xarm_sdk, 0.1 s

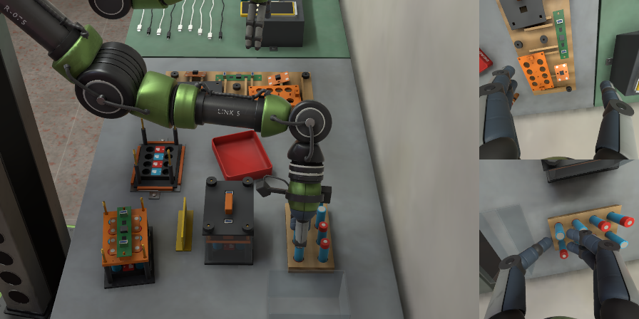R 675 -255 103, -1 7 -100, -9 99 7, 22, tips 0 -20 145, 12 19 146, -12 19 146. L 502 335 173, 0 0 -100, 9 100 0, 126, tips 0 75 145, 12 -74 147, -12 -74 147. Base. Camera 705 -1015 1004, -14 71 -69, 98 19 0
right.set_servo_cartesian([674.6, -254.7, 102.7, 176.1, -0.1, -175.0])
right.set_gripper_position(148)
right.move_thumb(0.0, -20.0, 145.4)
right.move_index(11.5, 19.1, 146.4)
right.move_middle(-11.5, 19.1, 146.4)
left.set_servo_cartesian([501.6, 335.1, 173.4, -179.9, 0.0, 175.1])
left.set_gripper_position(850)
left.move_thumb(0.0, 75.2, 145.4)
left.move_index(11.5, -74.1, 146.5)
left.move_middle(-11.5, -74.1, 146.5)
base.move(0.0, 0.0, 0.0)

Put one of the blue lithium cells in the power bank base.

right.set_servo_cartesian([675.8, -253.5, 81.7, 176.0, 0.3, -175.0])
right.move_thumb(0.0, -20.2, 145.5)
right.move_index(11.5, 19.4, 147.1)
right.move_middle(-11.5, 19.4, 147.1)
left.set_servo_cartesian([501.7, 334.9, 173.3, -179.9, 0.1, 175.1])
base.move(-0.1, 0.0, 0.0)
